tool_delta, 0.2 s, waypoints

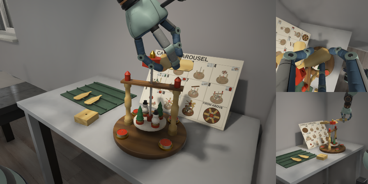R 79 98 413, 56 83 5, -64 47 -61, 47, tips 0 -33 147, 26 15 147, -27 16 147. Base. Camera 399, 0 40 92, 100 -1 0

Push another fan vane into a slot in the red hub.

R487517508499499499485t500503500i498499499m503497499
